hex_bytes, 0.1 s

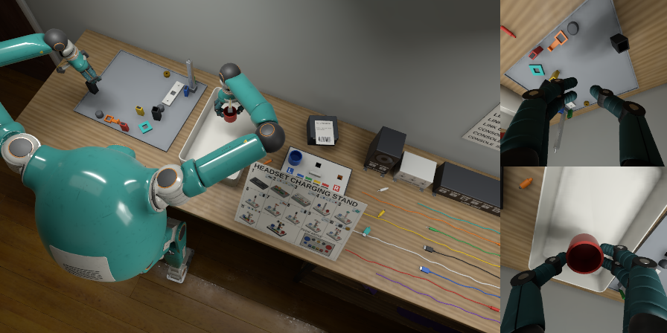R -5 1308 833, 1 100 -1, -100 1 -7, 45, tips 0 -31 145, 12 31 146, -12 31 146. L -543 1279 963, 23 97 13, -50 0 87, 18, tips 0 18 145, 12 -17 146, -12 -17 147. Base. Camera 1492, 5 91 42, 100 -6 0

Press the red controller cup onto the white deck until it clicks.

800800800800800800C35800800800800800800800800800800800800800800800DB38008008008008008008008008008087757DD
